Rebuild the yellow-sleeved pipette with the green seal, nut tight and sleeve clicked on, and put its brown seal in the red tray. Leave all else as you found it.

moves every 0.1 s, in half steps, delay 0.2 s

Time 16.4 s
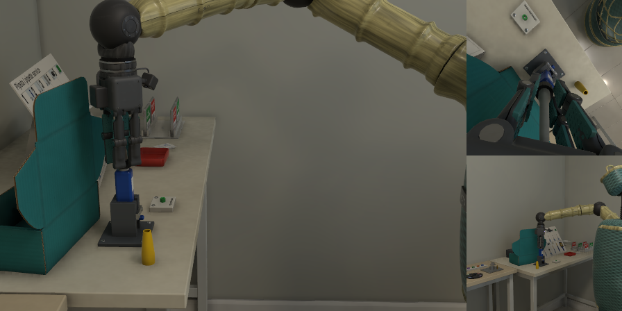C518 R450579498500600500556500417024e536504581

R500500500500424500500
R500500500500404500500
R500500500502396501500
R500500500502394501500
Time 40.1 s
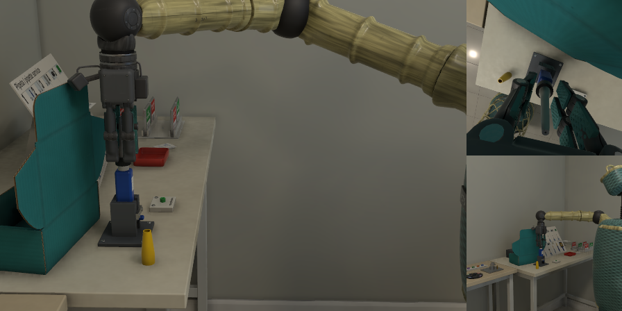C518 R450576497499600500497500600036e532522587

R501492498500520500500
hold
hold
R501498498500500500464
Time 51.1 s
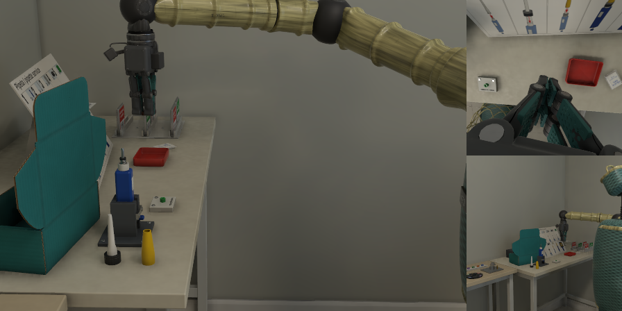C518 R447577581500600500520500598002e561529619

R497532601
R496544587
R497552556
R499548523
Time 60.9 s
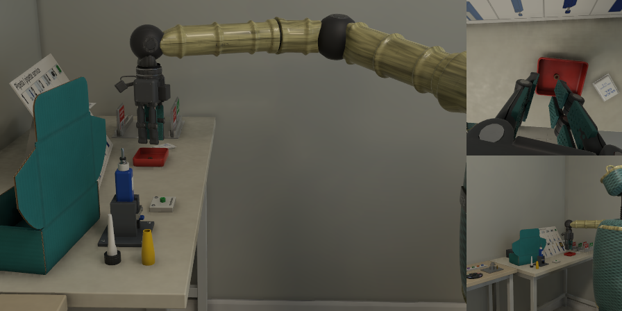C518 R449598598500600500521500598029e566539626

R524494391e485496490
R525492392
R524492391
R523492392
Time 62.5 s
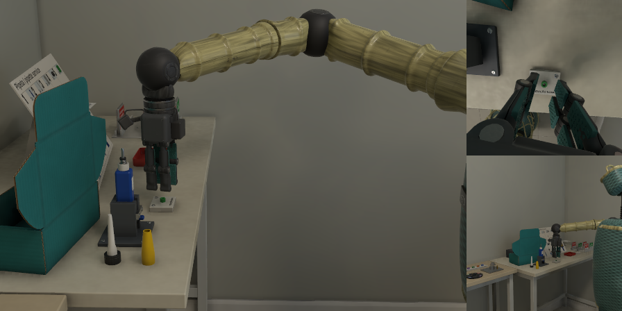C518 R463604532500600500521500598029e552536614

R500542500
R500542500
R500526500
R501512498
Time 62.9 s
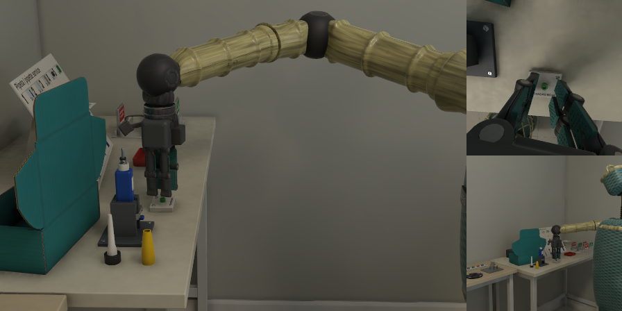C518 R463608532500600500521500598029e551538614

hold
hold
R500500500500500500478
hold
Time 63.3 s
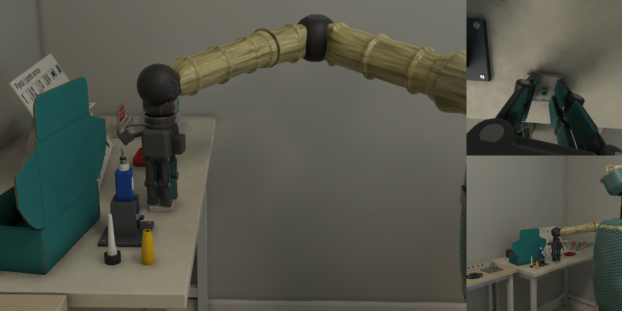C518 R463612532500600500521500598029e551539614

hold
hold
R500498500502500501497
hold
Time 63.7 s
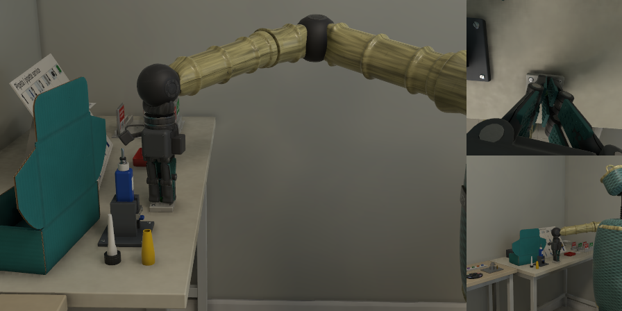C518 R463612533500600500521500598005e551539614

R501498498500500500500
hold
hold
R498486499
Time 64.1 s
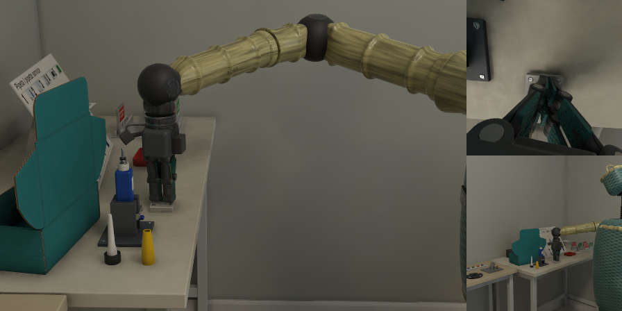C518 R463612533500600500521500598002e551539614

R498470499
R498446496
R499424492
R496408483e496468489
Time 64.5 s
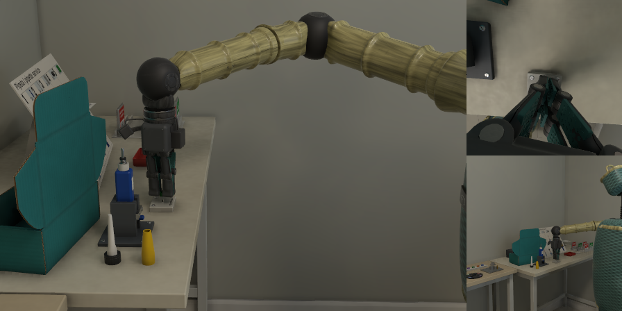C518 R463607533500600500521500598002e551538614

R493404475
R486406464
R483410453
R479418439
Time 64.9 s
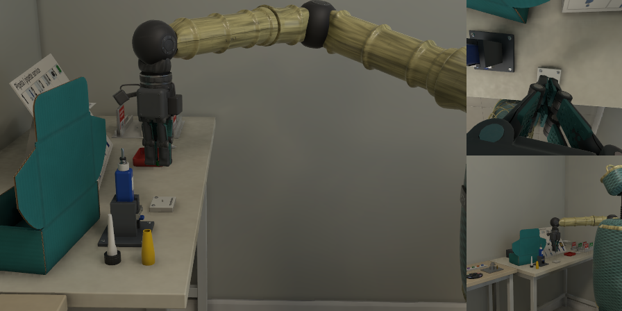C518 R462588529500600500521500598002e551530612

R477426429
R474436424
R472448420
R469468417
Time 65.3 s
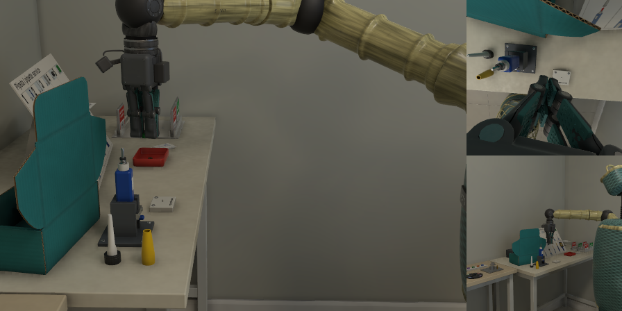C518 R457571515500600500520500598002e544521601

R473492421
R482520447
R492534479
R498526499
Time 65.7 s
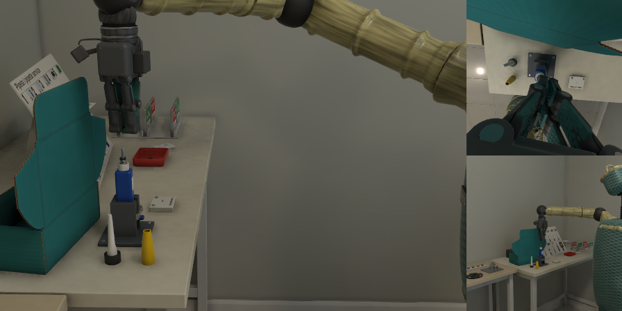C518 R451566498501600500520499598002e535516587

hold
hold
hold
hold
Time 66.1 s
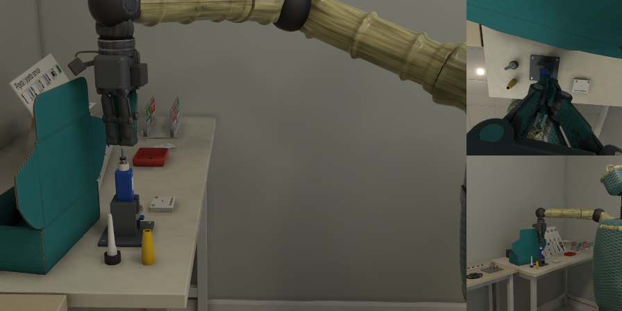C518 R451570497500600500521500598002e533518585

R500502500
R501506498
R501508498
R500510500
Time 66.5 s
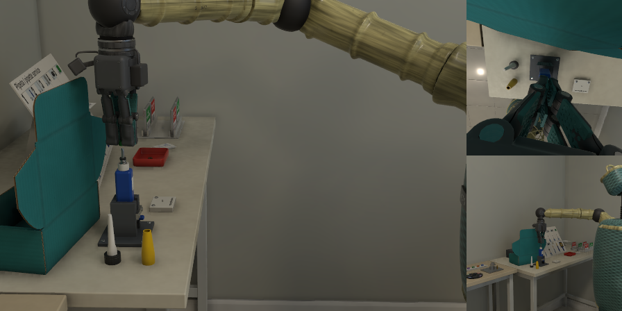C518 R451570497500600500521500598002e533518585

R500510500
R500510500e497512503
R501510498
R500510500
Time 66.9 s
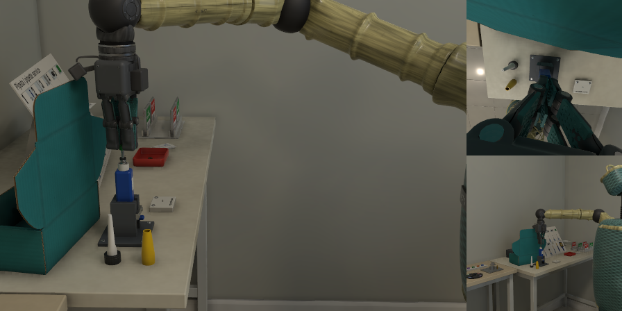C518 R451572497500600500521500598002e533518586

R500508500
R501508498
R501510498
R500510500
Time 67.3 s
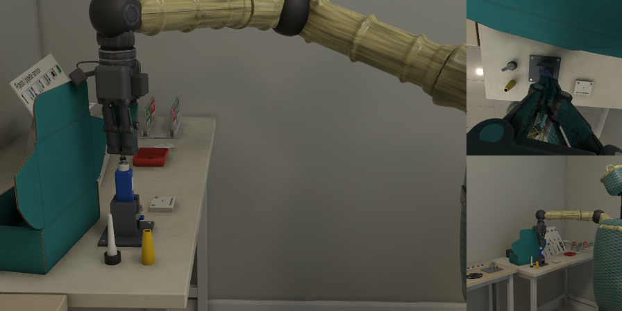C518 R451575497500600500521500598002e532520586

hold
R500500500
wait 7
R498504499
hold
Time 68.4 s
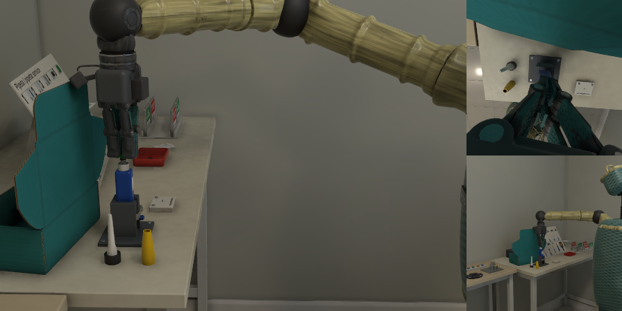C518 R451576497500600500521500598002e532521586

R501504498500500500508
hold
hold
hold
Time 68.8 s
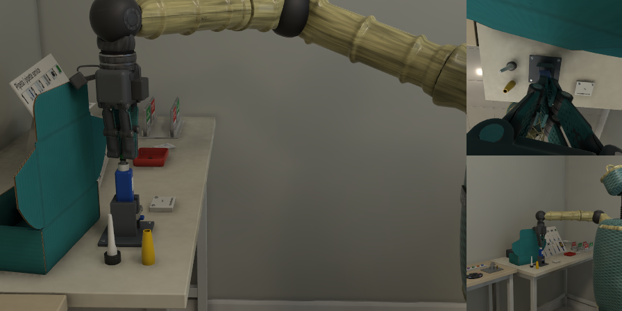C518 R451576497500600500521500598011e532521586

R500498500
hold
hold
hold
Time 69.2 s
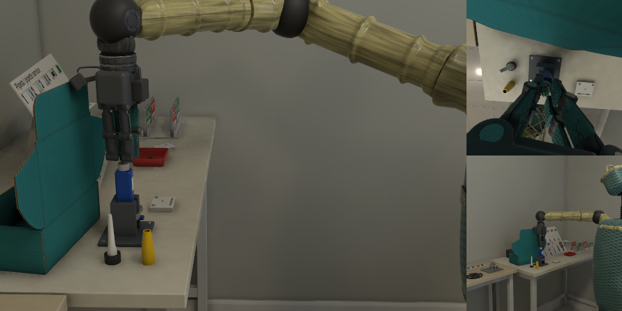C518 R451577497500600500521500598014e532521586

R500478500
R501454496500500500522
R498438477
R497442455
R495476432
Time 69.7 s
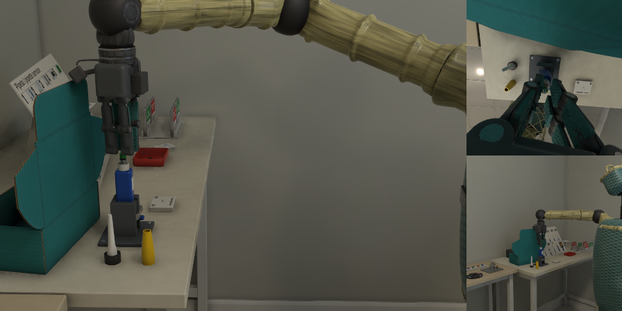C518 R451572497500600500521500598014e532519586

R495514418
R495546421
R495560429
R498572448
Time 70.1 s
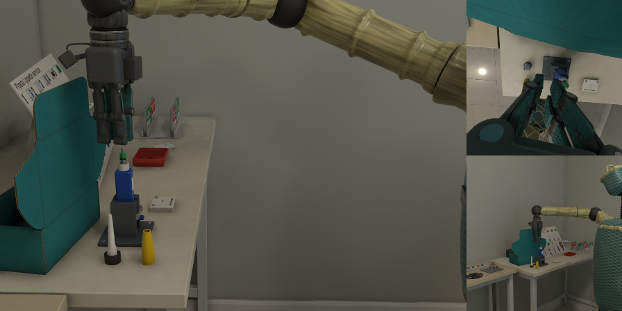C518 R450566484500600500520500598019e528515576

R499578465
R499568483
R500548494
R501522498
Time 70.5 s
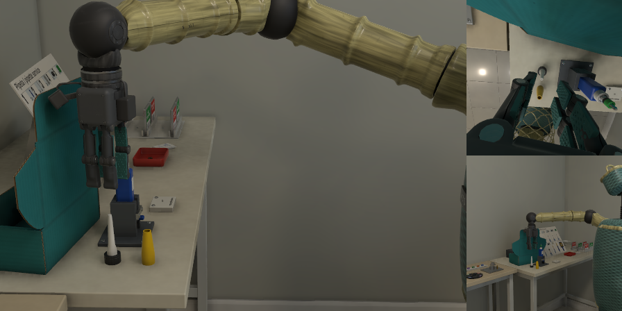C518 R449581472500600500521500598036e522521568

hold
R500500500
hold
R500502500
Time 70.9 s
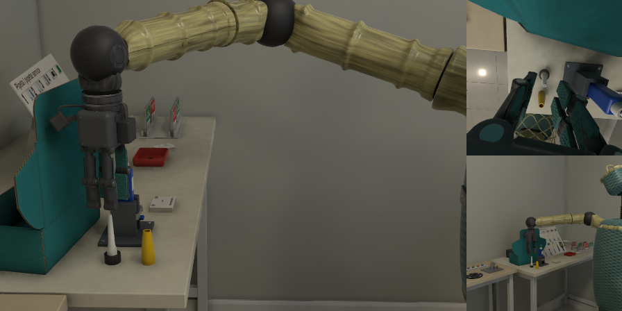C518 R449588472500600500521500598036e521524568

R500518500
R500540500
R500564500
R500574500
R501570498
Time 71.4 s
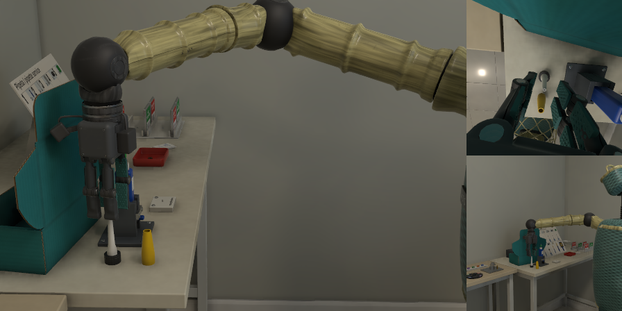C518 R449594472500600500521500598036e521526568

R501558498e493534502
R500540500e496528505
R500526500
R500510500
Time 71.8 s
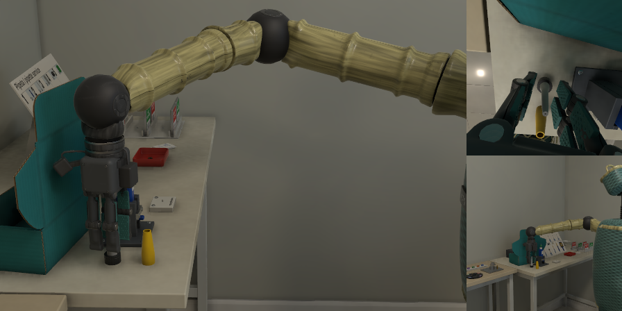C518 R449608471500600500521500598036e519533569

hold
hold
R500498500500500500464
hold
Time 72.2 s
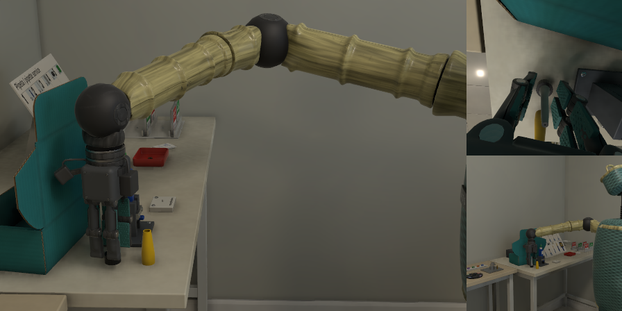C518 R449610472500600500521500598036e519536569

hold
hold
hold
hold
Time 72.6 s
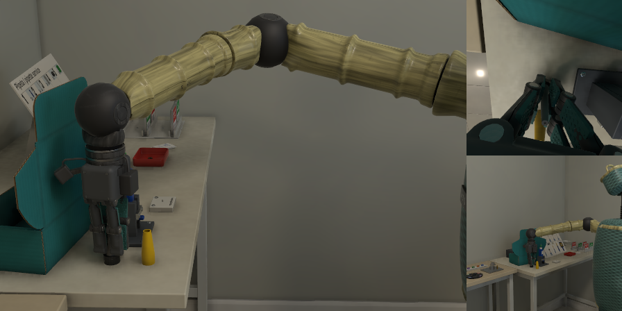C518 R449610472500600500521500598010e519536569

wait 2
R500482500500504500500
R500458500500508500500
R502430501500512500500
R502412504500514500500
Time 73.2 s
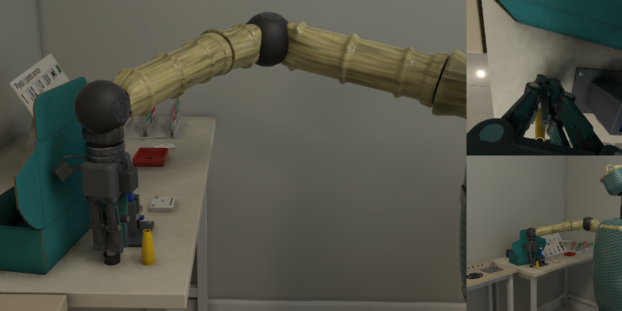C518 R449607472500600500522500597009e519535569

R501404511500514500500
R501404520500516500500
R502406528500516500500
R504410535500516500500
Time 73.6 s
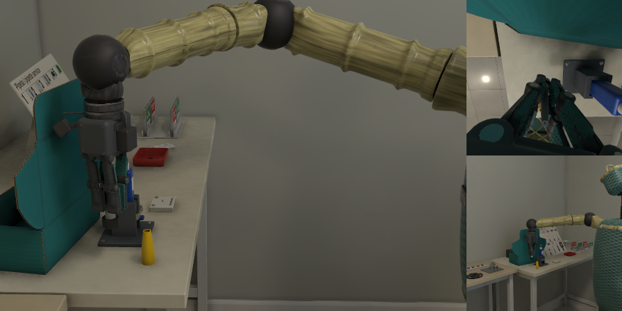C518 R449589473500600500532500595009e521526570

R504414544500516500500
R504418554501516498500
R503426564501514498500
R503440566500514500500
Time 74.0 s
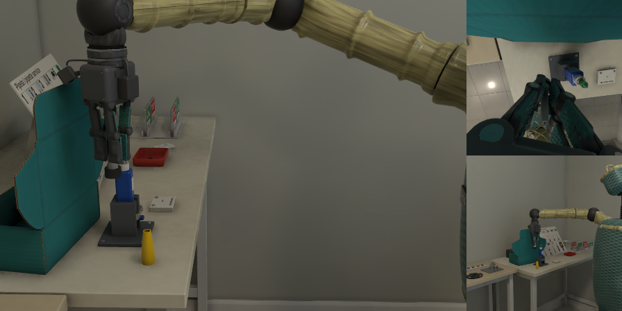C518 R450570482499600500544501590009e527516574

R504482559500516500500
R503522545500514500500
R500540524501508498500
R501532508501504498500
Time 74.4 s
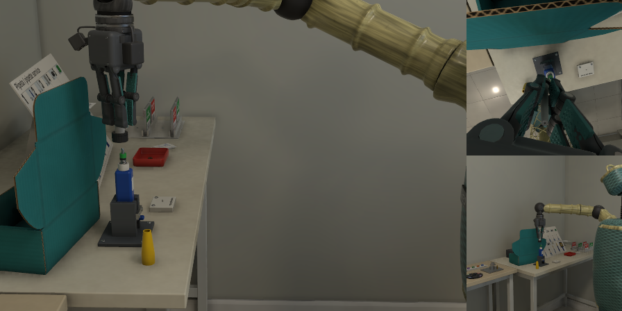C518 R451561495500600500554501584009e533511582

R501522498
R501516498
R500510500
hold
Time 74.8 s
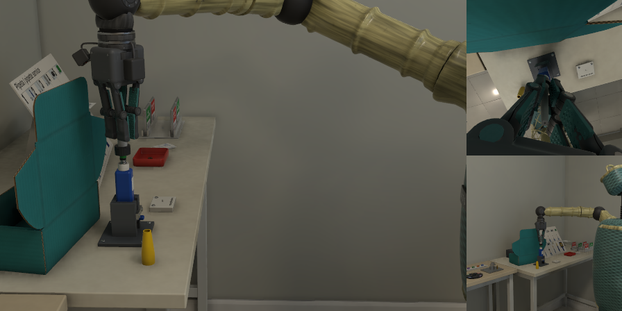C518 R451568497500600500556500583009e534514585

hold
hold
R500500497
hold
R500500497
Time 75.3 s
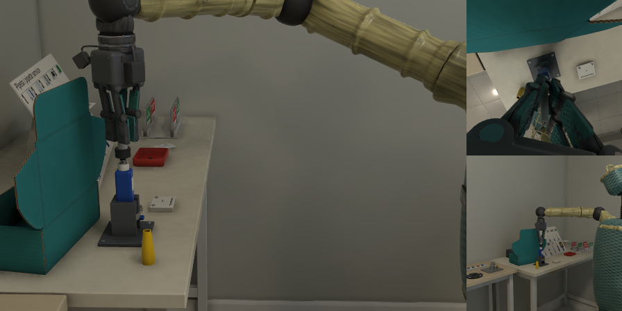C518 R451568498500600500556500583009e534514585

R500500497
hold
R501500498
hold
hold
